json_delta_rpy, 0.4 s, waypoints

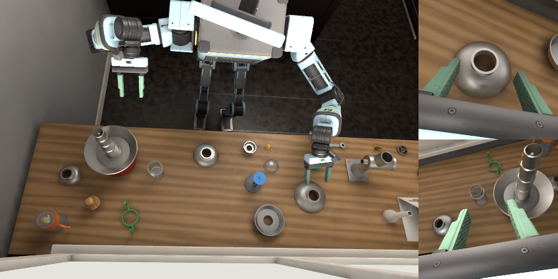R 458 -397 1160, 75 2 -67, 3 -100 0, 55. L 679 359 907, 74 12 -66, 17 -99 2, 80. Base. Camera 943 -190 2013, -36 7 -93, -2 100 9

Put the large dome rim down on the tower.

{"right": {"position": {"x": 0.0, "y": -0.1, "z": 0.0}}, "left": {"position": {"x": 50.7, "y": 10.8, "z": -55.5}, "rotation": {"roll": 0.0, "pitch": -0.1, "yaw": 0.0}}, "base": {"forward": 0.0, "left": -0.2, "turn_left": 0.0}}
